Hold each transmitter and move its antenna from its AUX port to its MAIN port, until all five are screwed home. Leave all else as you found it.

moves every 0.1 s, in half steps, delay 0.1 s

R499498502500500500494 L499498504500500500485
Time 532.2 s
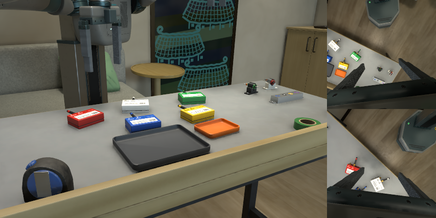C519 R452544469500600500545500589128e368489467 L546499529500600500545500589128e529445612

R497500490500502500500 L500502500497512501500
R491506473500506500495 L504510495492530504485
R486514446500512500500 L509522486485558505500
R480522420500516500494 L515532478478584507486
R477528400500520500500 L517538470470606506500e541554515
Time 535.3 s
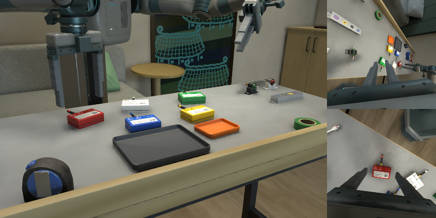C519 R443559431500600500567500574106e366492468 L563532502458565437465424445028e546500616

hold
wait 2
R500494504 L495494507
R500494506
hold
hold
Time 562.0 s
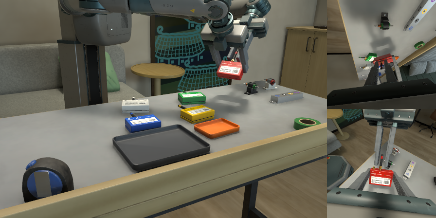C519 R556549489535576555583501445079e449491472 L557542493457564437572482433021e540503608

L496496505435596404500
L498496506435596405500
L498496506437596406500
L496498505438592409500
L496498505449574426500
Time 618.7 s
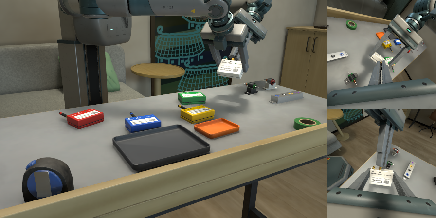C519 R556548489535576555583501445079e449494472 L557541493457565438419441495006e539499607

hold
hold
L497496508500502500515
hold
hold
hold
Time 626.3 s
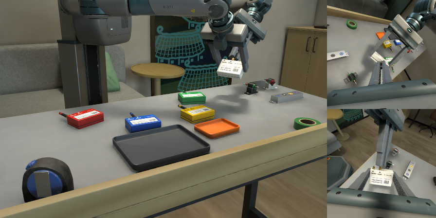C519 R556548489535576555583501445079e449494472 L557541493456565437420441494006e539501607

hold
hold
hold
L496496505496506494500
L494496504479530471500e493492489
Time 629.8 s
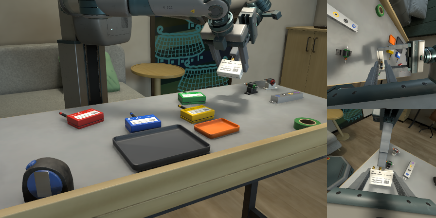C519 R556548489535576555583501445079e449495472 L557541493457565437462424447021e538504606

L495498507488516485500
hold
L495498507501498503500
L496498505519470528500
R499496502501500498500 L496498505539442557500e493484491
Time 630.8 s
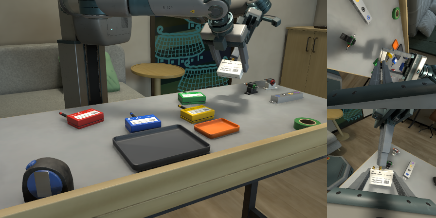C519 R556548489535576555583501445079e449495472 L557541493457565438512435425006e538503606

L495498507565400595500
L495498507565400596500
L495496507565402596500
L496496505566402597500
L496496505566402597500e488484487
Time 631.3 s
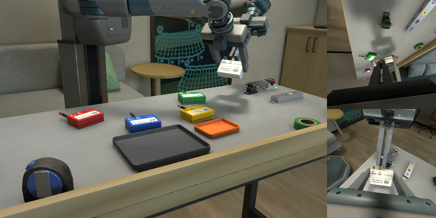C519 R556548489536576555583501445079e449495472 L557541493457565437583501444006e539504607

L496498505566400597500
L495498507565400595500
L497496508565400596500
L495496507565402596500
L495496507565402596500
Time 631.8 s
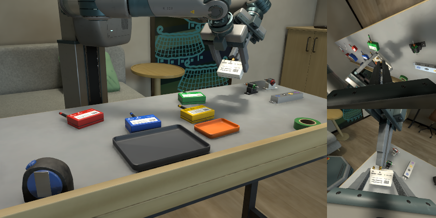C519 R556548489536576555583501445079e449495472 L557541493457565437573566519006e539502607

R497496503 L496496505565402596500e490488488
L495496507567400595500
L497496508566400597500
L497498508565400596500
L497498508565402596500
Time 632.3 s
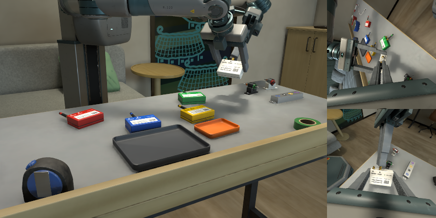C519 R556548489536576555583501444079e449495472 L557540493457565438490565575006e539501607

L497496508565402595500
L497496508565402595500
L497496508567400595500
L497496508566400597500e493488491
L497496508566400597500
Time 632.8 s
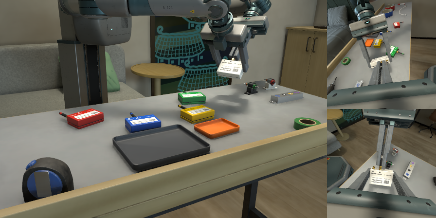C519 R556548489536576555583501445079e449495472 L557540493457565438418500557006e539501607

L497496508562406591500
L497496508546430566500
hold
L497496508511482517500
hold
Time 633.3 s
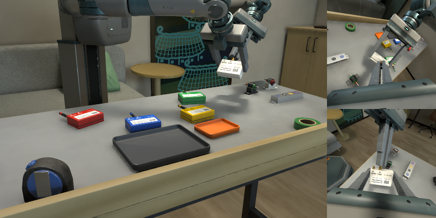C519 R556548489536575555583501445079e449495472 L557540493457565437418443497006e540500608

hold
hold
hold
L497498508500500500515
hold
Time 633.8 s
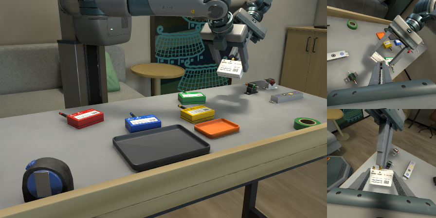C519 R556548489536575555583501445079e449495472 L557540493457565437420441494006e540500608

hold
hold
L496496505495506496500
L494498504481530472500
L494498504461558445500
L494500504447580423500
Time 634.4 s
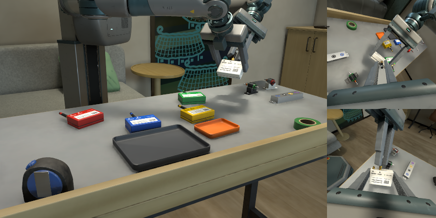C519 R556548489536575555583501445079e448495472 L557540493457565437417444499021e540500608

L496500505439592411500
L496498505436596408500
L496498505435598405500
L496496505435598405500
L496496505435596405500e494494487
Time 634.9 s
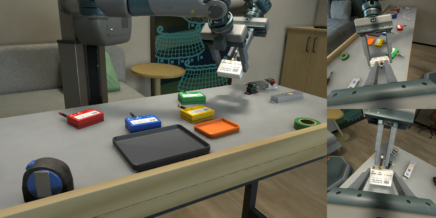C519 R556548489536575555583501445079e448495472 L557541493456565437421506561021e539501607

L495496507435596405500
L497498508435596405500
L495496507437598406500
L496498505437598406500
L494498504437598406500
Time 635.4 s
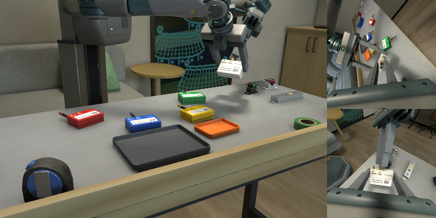C519 R556548489536575555583501445079e448495472 L557541493457565437495568573021e539502608

L496498505434598407500
L495498507434596407500
L497498508434596407500
L495496507435596405500
L498496506435596405500e493490489
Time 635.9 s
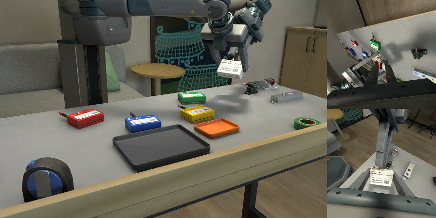C519 R556548489536575555583501445079e448495472 L557541493456565437574565516021e539503607

L496496505435596405500
L498496506435596405500
L498498506435596405500
L496498505435598405500
L496498505437598406500
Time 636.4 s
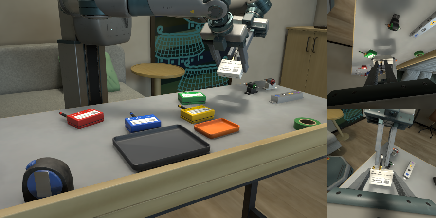C519 R556548489536575555583501445079e448495472 L557541493457565437583501444021e539503607

L496496505437596406500
L496496505435596405500
L495498507434596407500
L497498508434598407500
L497498508437594411500
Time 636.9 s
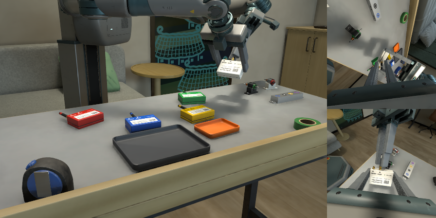C519 R556548489536575555583501445079e448495472 L557541493457565438513436424021e538503606

L496496505449576426500
L494496504463554446478
L496496505478532468500
hold
hold
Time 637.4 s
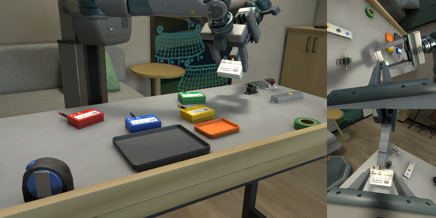C519 R556548489536576555583501445079e449495472 L557540493457565438449425458007e538504606

L496498505501496503500e498492495
L496498505519470528500e495490496
L497498508539440557500
L497498508554418578500
L497498508561408589500
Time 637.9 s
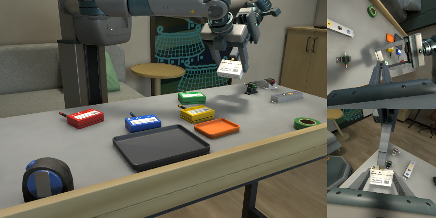C519 R556548489536576555583501445079e449495472 L557541493456565437461424448006e538503606

L496498505566404593500
L496498505565402595500
L496498505567400595500
L495498507567400595500
L497498508567400595500e495484490
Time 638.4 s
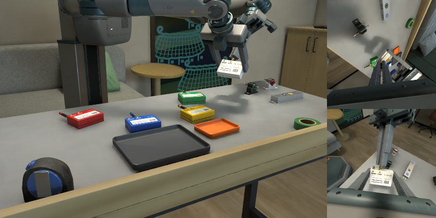C519 R556548489536575555583501444079e449495472 L557541493457565437547457423006e538503606

L495498507567402595500
L495498507567402595500
L495498507567402595500
L495498507565400595500
L495498507565400595500
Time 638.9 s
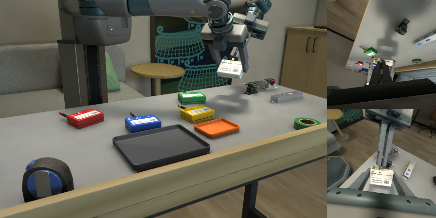C519 R556548489536576555583501444079e449495472 L557541493457565438590532471006e539502607

L495498507565400596500
L495498507566402597500
L496498505566402597500
L496496505566402597500
L495496507565400595500e497488490
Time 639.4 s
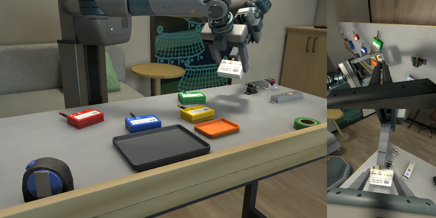C519 R556548489536576555583501444079e449495472 L557541493457565438544576548006e539502607

Re509502503 L497496508565400595500e500490496
L497498508565400595500e498492493
L497500508565400596500e493492491
Re508506503 L498496506566400597500e490490488
L497496508566400597500
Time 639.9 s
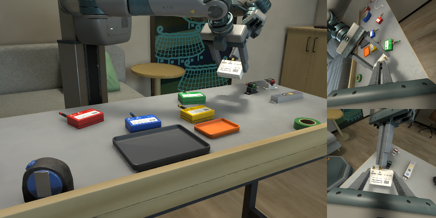C519 R556548489536576555583501444079e449494472 L557541493457565437455544577006e539501607

L497498508567402595500
L497496508565402595500
L497496508565400595500
L495496507563404589500
L496498505546430566500
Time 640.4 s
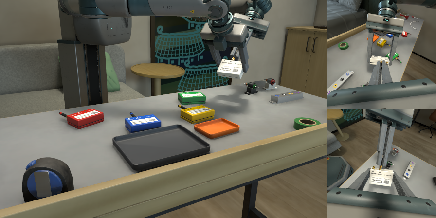C519 R556548489536576555583501445079e449494472 L557540493456565438410469531006e539500607

L498498506526460539500
L496498505
L496498505504494506500
hold
hold
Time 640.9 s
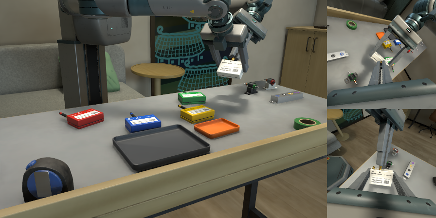C519 R556548489536576555583501445079e449495472 L557540493456565437420441495006e539500607

hold
L498494510
L500490513
L498488516
L493488519e515500518
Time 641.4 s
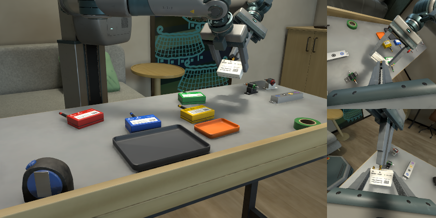C519 R556548489536575555583501445079e449495472 L557540494456565438420441494006e540500608

L483490522e525502531
L476492523e527510536
L475496523e524514534
L474500518e516512525
L479500511e507510511
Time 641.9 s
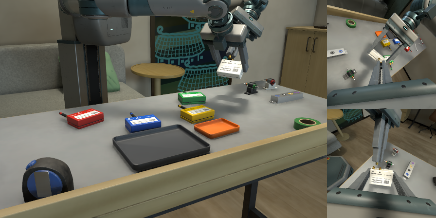C519 R556548489536575555583501445079e448495472 L555539497457565438420441494006e545501615

L485502505
hold
hold
hold
hold
hold
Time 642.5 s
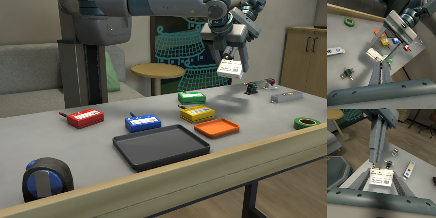C519 R556548489536575555583501445079e448495472 L553540498456565438420441494006e547503618

hold
L499498502
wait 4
L497496503
L497494501
hold
L496496500
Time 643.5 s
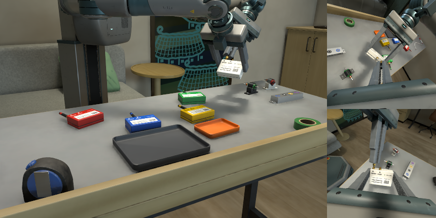C519 R556548489536575555583501445079e448495472 L553540497456565438420441494006e546503617

L496500500
hold
L496502500
L494504498
hold
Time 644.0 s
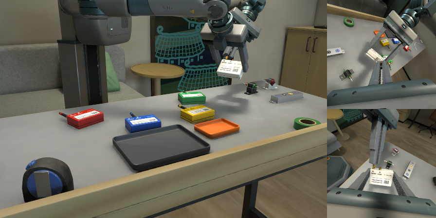C519 R556548489536575555583501445079e448495472 L552540497456565438420441494006e546503616

hold
hold
L497498503479530471500
L497498503459562442500
L496498505443586417500
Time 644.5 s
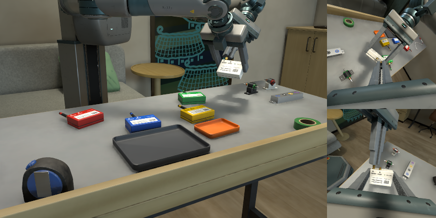C519 R556548489536576555583501445079e448495472 L552540496457565438418443498006e546503616

L496498505436596408500
L496498505433600405500e493508491
L498498506433600405500
L496498505434600403500
L496498505434600403500
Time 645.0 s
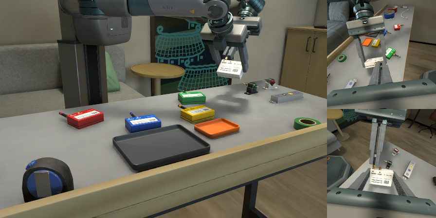C519 R556548489536576555583501445079e448495472 L552540496457565438422508562006e545505616

L499500504434600403500
L499500504435600405500
L499500504435600405500e492502488
L499500504434600403500
L499500504434600403500
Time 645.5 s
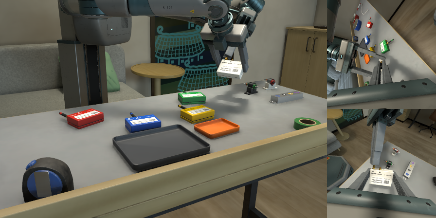C519 R556548489535576555583501445079e449495472 L552541496457565438500569572006e545507616

L499498504434600403500
L499498504435600405500
L500498504435598405500
L500498504435598405500
L500498504435598405500e493500491
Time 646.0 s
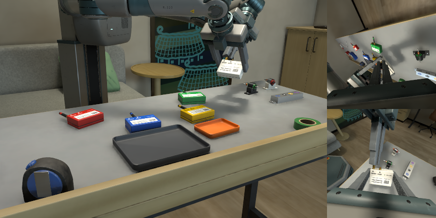C519 R556548489536576555583501445079e449495472 L552540496457565437578561510006e544509615

L500498504435598404500
L500496504435598405500
L500496504433598405500
L500494504433598405500
L500494504433598405500
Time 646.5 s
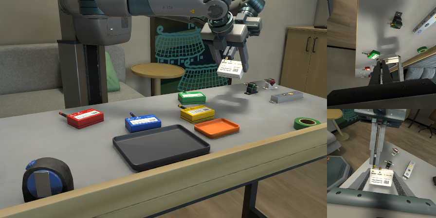C519 R556548489536576555583501444079e449495472 L552540496457565437579494439006e544510615

L500494504435598405500e493494489
L500494504435598405500
L499494504434598403500
L499494504433598405500
L499494504436594408500
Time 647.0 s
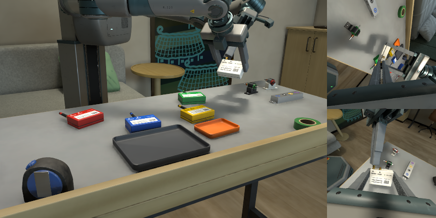C519 R556548489536576555583501444079e449495472 L552540496457565437503432427006e543510614

L499494504454570434500
L499494504472540462500
hold
hold
hold
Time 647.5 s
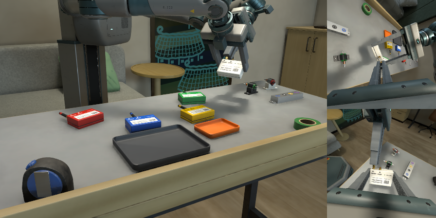C519 R556548489536575555583501444079e449495472 L552540496457565438447426460006e543511614

hold
L499496504500500500515
hold
L499496504
hold
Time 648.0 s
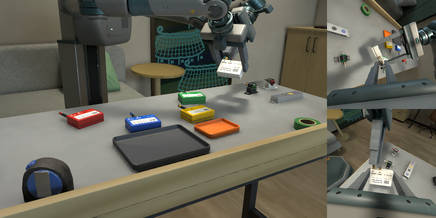C519 R556548489536575555583501445079e448495472 L553540496457565437446426461021e543511614

L497496503502494505500
L497498503519470528500
L497500503539442555500e497490497
L497502503553420577500
L497500503560408586500
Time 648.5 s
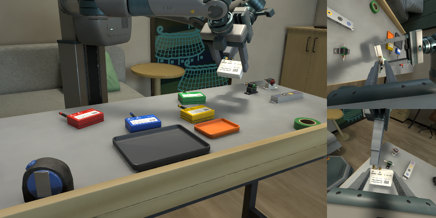C519 R556548489536575555583501445079e448495472 L552540496457565438467424444021e543511614

L498498506562404591500
L498496506564404592500
L498496506563404594500
L499496504563404594500e496488492
L499498504563404594500
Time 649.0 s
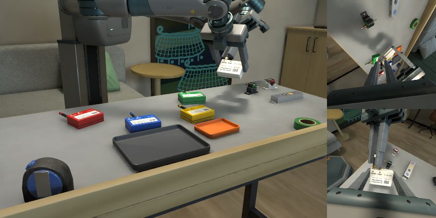C519 R556548489536575555583501445079e448495472 L552540496457565437553461424021e543510614

L499498504565402595500
L499498504565402595500
L497496503565404595500
L497496503563404594500e498488495
L496496505563404594500
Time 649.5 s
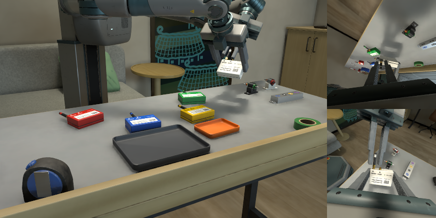C519 R556548489536575555583501445079e448495472 L552540496457565437590536475021e544509615

L498498506564402592500
L498498506563404594500
L499498504563404594500
L499498504565404595500
L497498503565402595500e498484493
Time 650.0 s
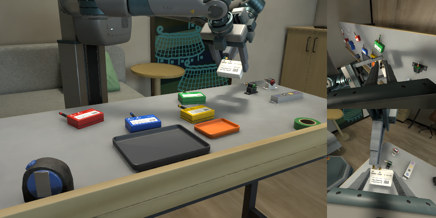C519 R556548489536575555583501445079e448495472 L552540496457565437534576555021e544508615

L497496503565402595500
L499496504563402594500
L498496506563404594500
L498498506563404594500
L497496503563402594500
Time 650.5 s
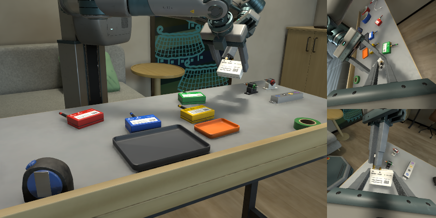C519 R556548489536575555583501445079e448495472 L552540496457565437454544577021e545506616

L497496503563402594500
L499496504565402595500
L499498504565402595500e496486492
L499498504562406591500
L499498504549424574500
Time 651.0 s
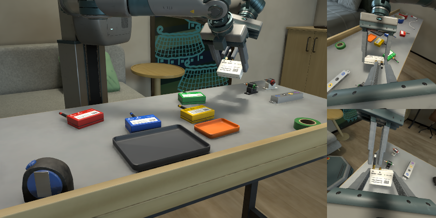C519 R556548489536575555583501445079e448495472 L552540496457565437410469531021e545505616

L498496506536444552478
L498498506521468529500
L499498504512484515500
hold
L499498504499502497500
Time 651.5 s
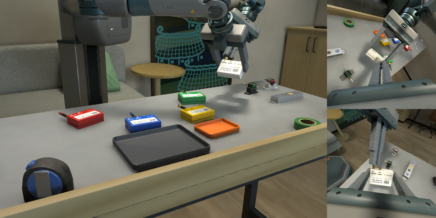C519 R556548489536575555583501445079e448495472 L552540496457565438419441495006e546503617

L499498504479530471500
L499498504459560442500
L499498504444582420500
L499498504438592409500e494506487
L499498504435596405500
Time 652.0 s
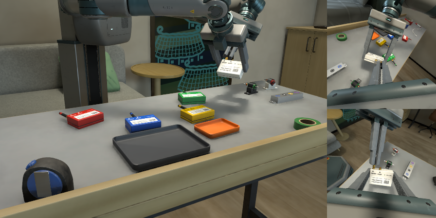C519 R556548489536576555583501445079e448495472 L552540496457565437410469530006e545504616

L499498504435598405500
L499498504435600404500
L499498504434600403500
L499498504433600405500
L499498504433600405500e492504488
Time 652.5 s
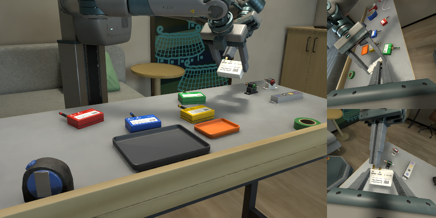C519 R556548489536576555583501445079e449495472 L552540496457565438455544577006e545506615

L499496504433598405500
L499496504434598403500
L499496504434598403500
L499496504433600405500
L499498504433600405500e493500491
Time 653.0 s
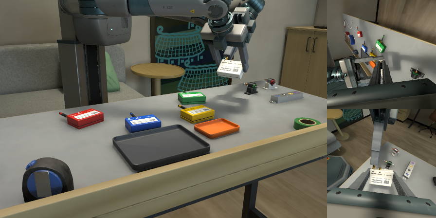C519 R556548489536576555583501445079e449495472 L552540496457565437544576548006e544508615

L499498504433600405500
L499498504433598405500
L499496504434598403500
L499498504434598403500
L499498504434598403500
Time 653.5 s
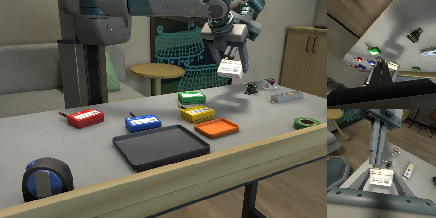C519 R556548489536576555583501444079e449494472 L552540496457565437590532471006e544509615

L499498504435600405500
L499496504435600405500
L499496504435600405500e493494491
L499496504433598405500
L499496504433598405500
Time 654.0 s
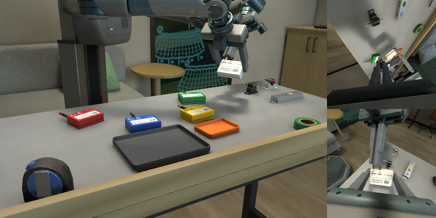C519 R556548489536576555583501444079e449495472 L552540496457565438547458423006e543510614

L499496504433600405500
L499496504433600405500
L499498504438594409500
L499498504454568434500
L499498504472540462500
